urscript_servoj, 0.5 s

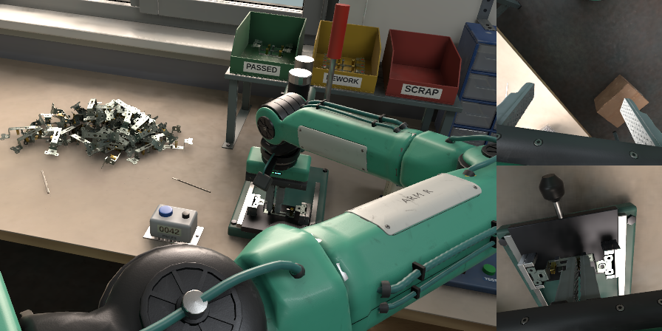R joints 110 93 -121 98 79 -73 52, 466 -663 58, 13 -13 -98, 70 71 0, 4. L joints 125 9 -98 74 -57 97 -116, 578 -28 415, 0 0 -100, 0 100 0, 110. Torso joints 534. Camera -126 -151 631, 68 -51 -53, -56 -83 7
servoj([1.9251, 1.6189, -2.1111, 1.7080, 1.3790, -1.2682, 0.9135]) # right
rq_move(245) # right
servoj([2.1737, 0.1658, -1.7165, 1.2916, -0.9897, 1.6980, -2.0213]) # left
rq_move(0) # left
set_torso([0.534])

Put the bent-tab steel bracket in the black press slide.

servoj([1.9246, 1.6195, -2.1113, 1.7104, 1.3791, -1.2686, 0.9152]) # right
rq_move(210) # right
